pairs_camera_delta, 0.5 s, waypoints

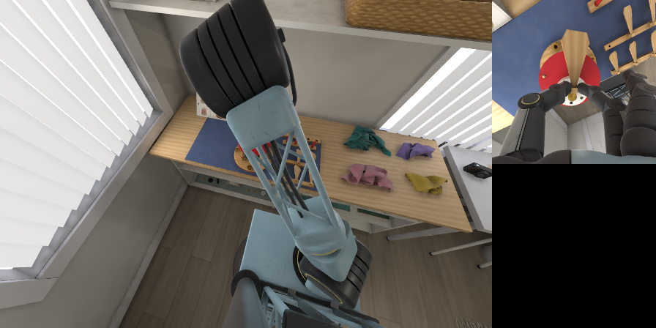R 72 -198 862, 8 55 83, 70 56 -43, 7, tips 0 -15 176, 30 95 176, 0 15 177, -30 95 176. Base. Camera 899, 0 -51 -86

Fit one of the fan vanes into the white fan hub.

position x=-1 y=+2 z=+4 rotation rx=+0.0 ry=-0.1 rz=+0.0 grip=-7 thumb thumb_x=+0 thumb_y=+8 thumb_z=-3 index index_x=+0 index_y=+0 index_z=+0 middle middle_x=+0 middle_y=-13 middle_z=-5 ring ring_x=+0 ring_y=+0 ring_z=+0 | base forward=+0 left=+0 turn_left=+0.0
